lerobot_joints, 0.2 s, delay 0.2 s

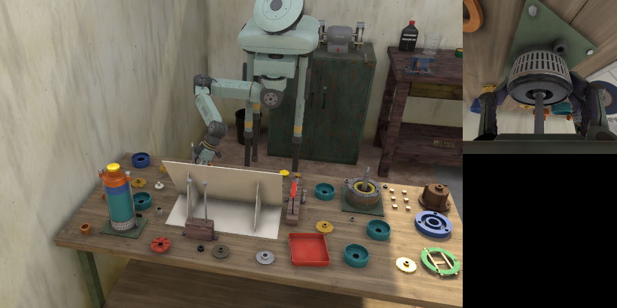R joints 91 95 -99 124 -121 82 -83, 632 -306 48, 25 -43 -86, 86 50 0, 95. Torso joints 619. Base. Camera 2135 210 1142, -83 -18 -53, -21 98 0
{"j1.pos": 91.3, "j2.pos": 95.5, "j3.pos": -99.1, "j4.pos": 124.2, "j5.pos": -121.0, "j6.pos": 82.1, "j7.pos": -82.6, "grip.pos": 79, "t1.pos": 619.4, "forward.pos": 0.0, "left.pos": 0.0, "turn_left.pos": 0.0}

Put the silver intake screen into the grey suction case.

{"j1.pos": 91.3, "j2.pos": 95.5, "j3.pos": -99.2, "j4.pos": 124.3, "j5.pos": -121.1, "j6.pos": 82.1, "j7.pos": -82.5, "grip.pos": 90, "t1.pos": 619.3, "forward.pos": 0.1, "left.pos": 0.2, "turn_left.pos": 0.0}
